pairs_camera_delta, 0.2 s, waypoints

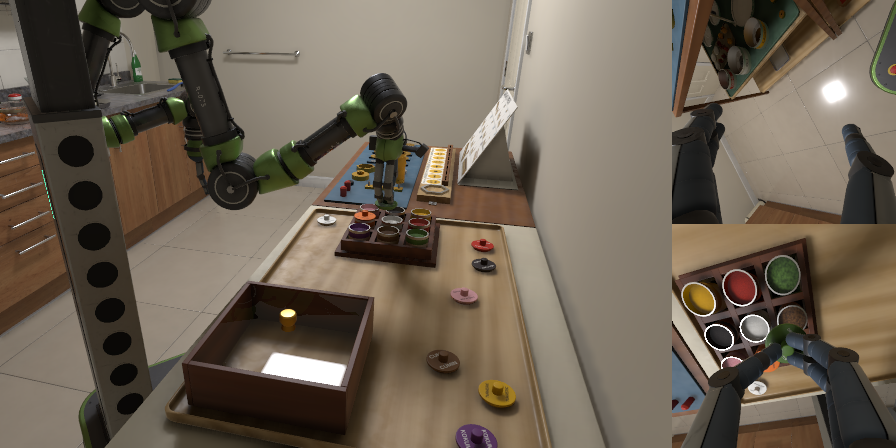R 115 -65 1075, -2 92 40, -37 37 -85, 3, tips 0 -10 145, 12 11 147, -12 10 146. L -354 -158 1497, 46 63 62, -69 70 -20, 126, tips 0 75 145, 12 -74 147, -12 -74 147. Base. Camera 510, 1 -92 -40

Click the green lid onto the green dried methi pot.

R: position x=+61 y=+17 z=-20 rotation rx=-0.2 ry=+5.2 rz=+1.8 grip=-3 thumb thumb_x=+0 thumb_y=+9 thumb_z=-4 index index_x=+0 index_y=-8 index_z=-3 middle middle_x=+0 middle_y=-4 middle_z=-2 | L: position x=+0 y=+0 z=+0 rotation rx=+0.3 ry=+0.0 rz=-0.1 | base forward=+0 left=+0 turn_left=+0.0
